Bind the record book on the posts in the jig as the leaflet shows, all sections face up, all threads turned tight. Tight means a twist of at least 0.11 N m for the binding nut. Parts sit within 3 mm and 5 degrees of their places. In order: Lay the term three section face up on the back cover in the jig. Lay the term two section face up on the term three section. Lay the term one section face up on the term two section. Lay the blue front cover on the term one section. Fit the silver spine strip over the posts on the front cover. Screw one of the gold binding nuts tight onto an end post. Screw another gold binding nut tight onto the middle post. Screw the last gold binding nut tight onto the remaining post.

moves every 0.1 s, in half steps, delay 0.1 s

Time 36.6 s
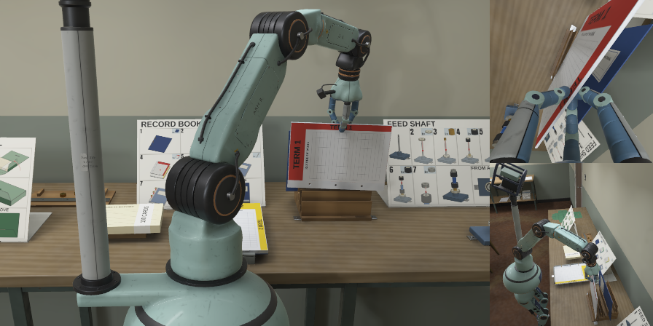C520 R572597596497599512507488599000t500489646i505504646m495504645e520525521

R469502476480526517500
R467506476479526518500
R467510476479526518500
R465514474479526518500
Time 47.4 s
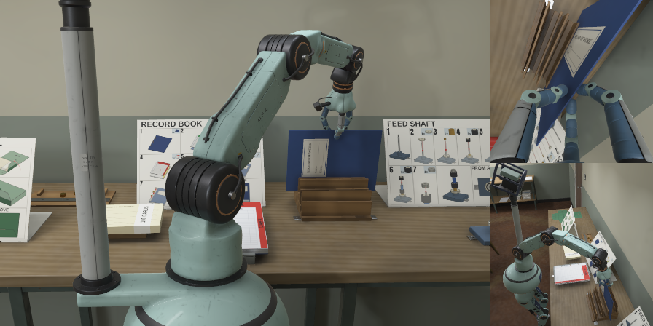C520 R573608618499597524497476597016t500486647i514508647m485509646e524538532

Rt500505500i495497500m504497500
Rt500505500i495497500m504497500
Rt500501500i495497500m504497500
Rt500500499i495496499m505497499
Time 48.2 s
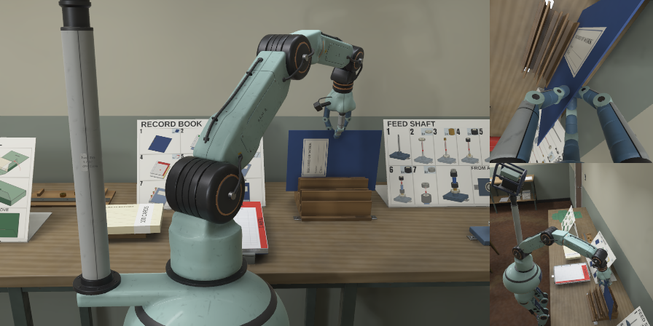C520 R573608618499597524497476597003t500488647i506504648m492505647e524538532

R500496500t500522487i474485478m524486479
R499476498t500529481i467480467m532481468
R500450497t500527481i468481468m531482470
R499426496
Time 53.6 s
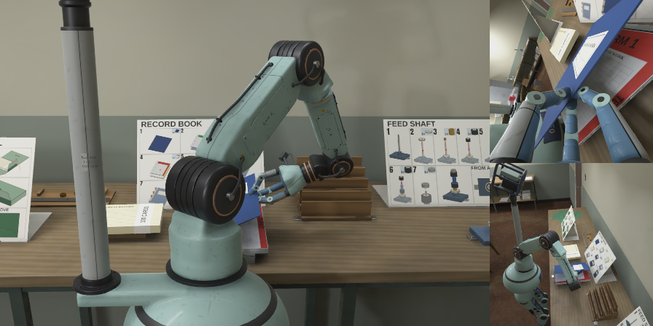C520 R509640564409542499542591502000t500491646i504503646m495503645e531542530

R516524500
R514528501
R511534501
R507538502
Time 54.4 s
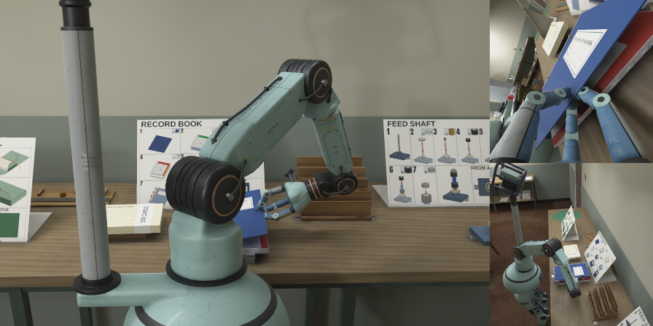C520 R513653565409542498542591502000t500492645i504504646m495504646e537553534

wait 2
Rt500525484i469480470m530482472
R500500500t500514490i480486481m520488482
Rt500494498i503500495m497500496
R504500502t500479501i520510500m481510501
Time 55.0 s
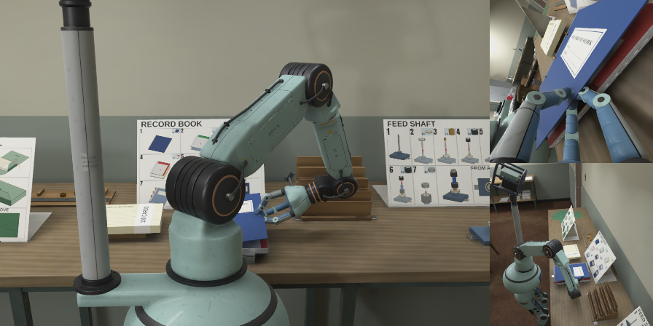C520 R513655565409542499542591502000t500492645i504504646m495504646e538554534

R517502501t500478502i522511501m479511502
R531504500t500481503i520511503
R534494500502498499500t500493501i514507501
R527480504503494495500t500499500
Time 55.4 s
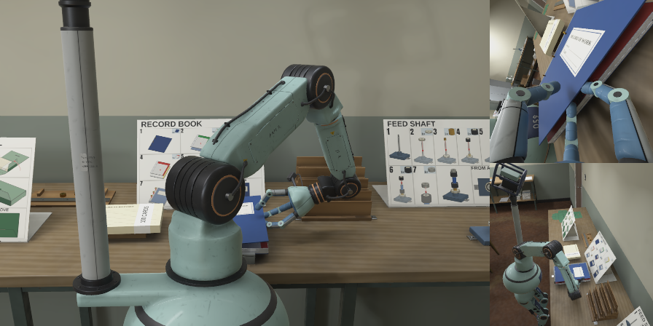C520 R516656565409542499542591502041t500470646i524514646m476514646e539556533

R500472513508486491500i501500500
R471470522512476487500i498498500
R446468532515472484500i497498500
R430464538516472481500i498499500
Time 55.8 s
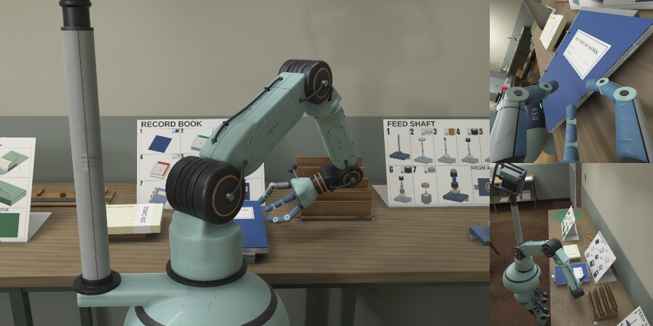C520 R517651567413548492547587512048t500469646i529517647m473515647e535551534

R421462540516472481500
R418464543517472483500
R416468543515472484500
R413470542515472484500
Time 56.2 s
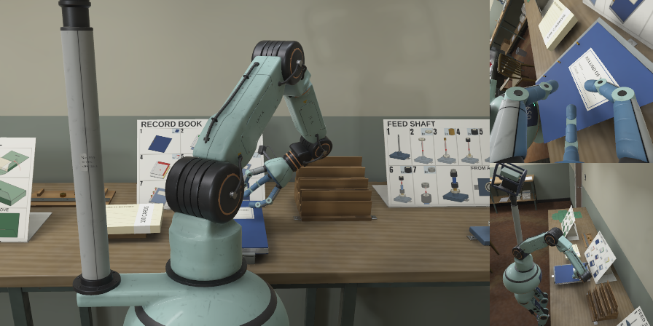C520 R501643575423561481554578533047t500469646i527516646m473515647e519541537

R416472540517472483500
R416470540517472483500
R413470540517472483500
R415474538517472486500
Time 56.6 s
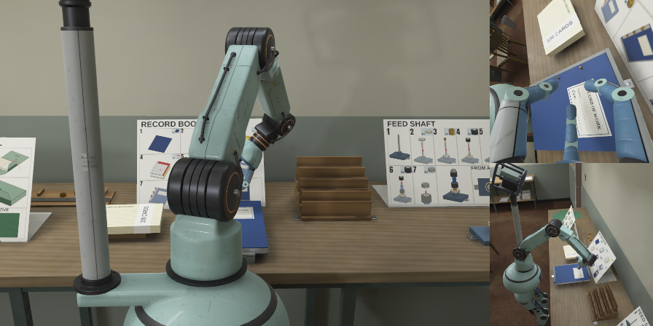C520 R483637584436573474553566553047t500469646i527516646m473515647e503534538

R415474538517472486500
R413472540517472483500
R412472538517472483500
R409472538518472484500
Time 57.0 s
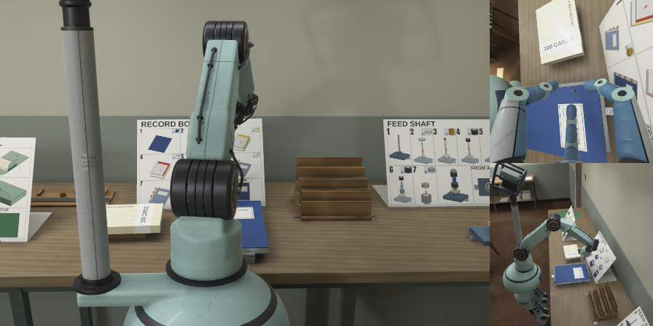C520 R465632592452583472547552572047t500469646i527516646m473515647e489531538

R409472538518472484500
R409472535518474484500
R406474535518474484500
R406474535520474483500
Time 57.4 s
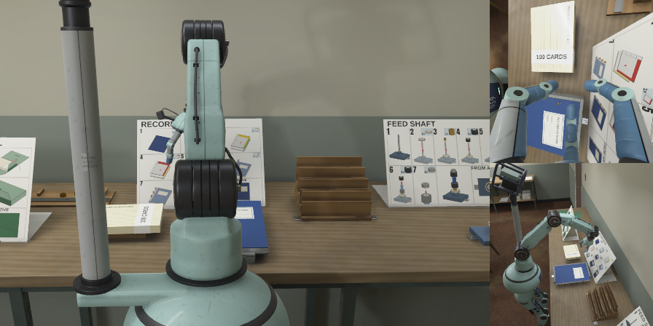C520 R446626600468591475535536586047t500469646i527516646m473515647e476531538

R408474534520472483500
R411474531518472484500
R411474528518474484500
R413476527520474486500
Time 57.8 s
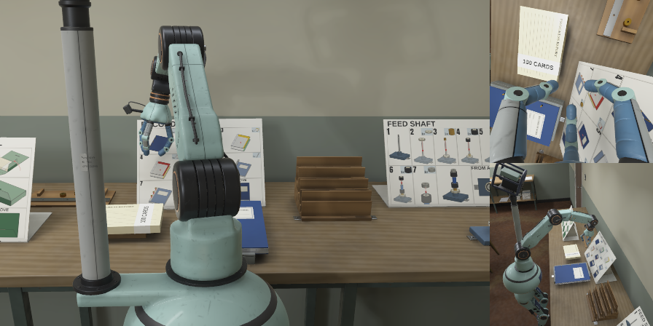C520 R426620608485597483519520596047t500469646i527516646m473515647e462535539

R417478523520476486500
R426482521518478487500
R442486515515482490500
R461490510510488494500
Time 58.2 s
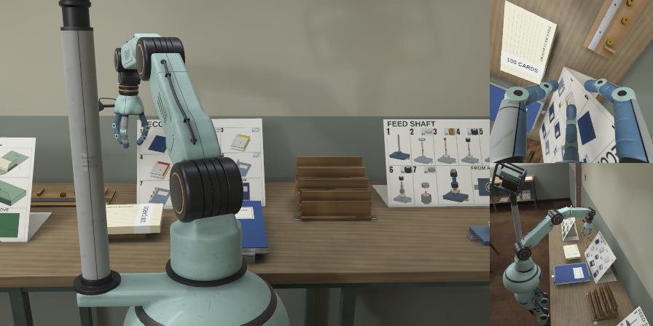C520 R409616613497600495503505600047t500469646i527516646m473515647e450542539

R481494506506494498500
hold
hold
R500500500
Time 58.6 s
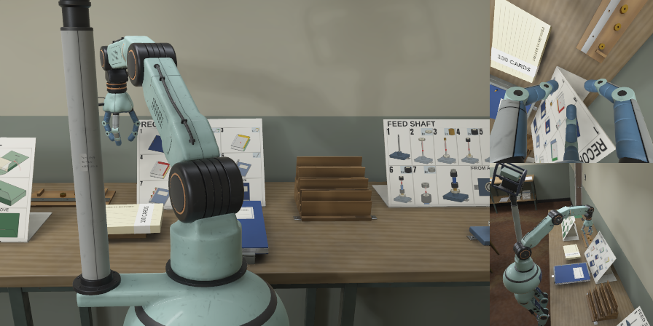C520 R403614615500600500497500600047t500469646i527516646m473515647e446544539

hold
B500503500
B501508500
B501514500
B502519500
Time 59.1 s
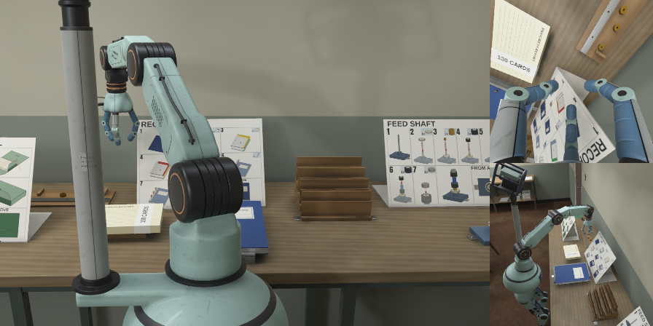C520 R402614615500600500497500600047t500469646i527516646m473515647e445544539

B503524500
B504527500
B504531500
B504534500
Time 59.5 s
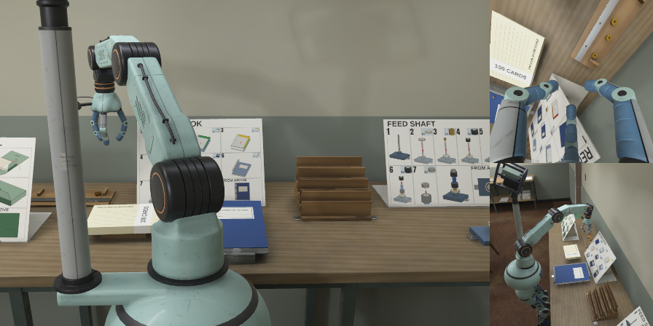C520 R392614615500600500497500600047t500469646i527516646m473515647e435544540

B504536501
B505536501
B505536500
B504535500
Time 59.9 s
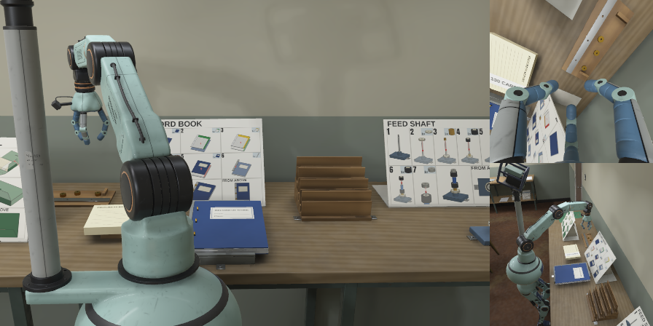C520 R376614616500600500497500600047t500469646i527516646m473515647e420544541

B504534500
B504531500
B504527500
B503524500
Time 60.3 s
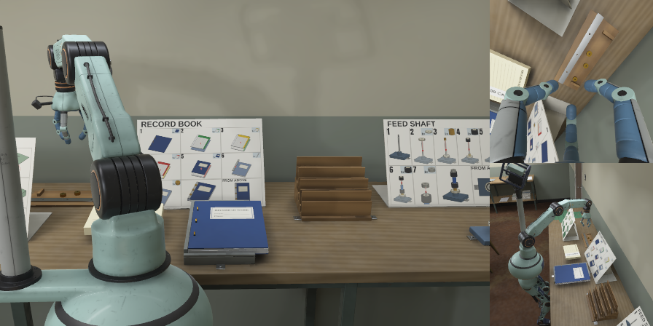C520 R362614617500600500497500600047t500469646i527516646m473515647e405544542

B502520500
B502514500
B501508500
hold
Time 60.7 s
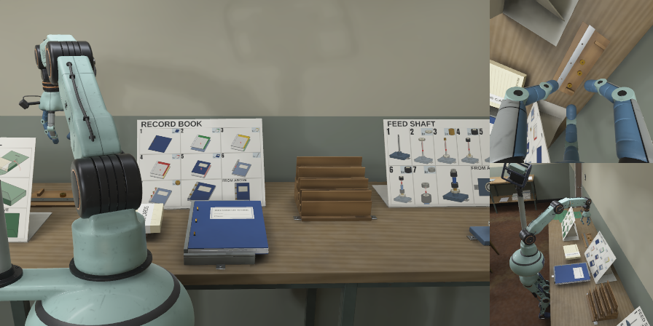C520 R353614618500600500497500600047t500469646i527516646m473515647e396544543

hold
hold
hold
hold
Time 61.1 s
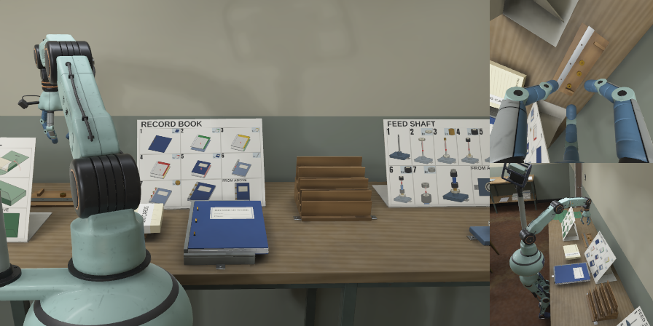C520 R353614618500600500497500600047t500469646i527516646m473515647e396544543

R500520500
R500542500
R500562503499500498500
R500576503
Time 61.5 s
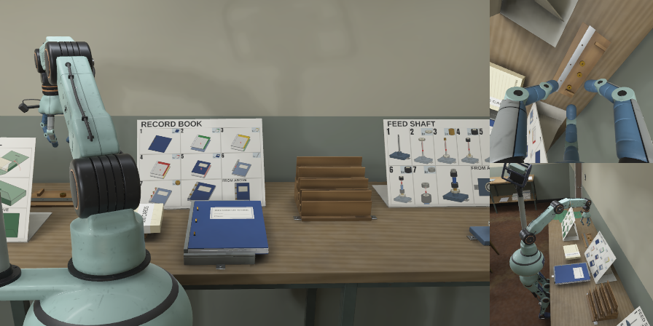C520 R353619618500600500497500600047t500469646i527516646m473515647e396545543

R500586503
R501590502500500500500
R501594502
R500592500
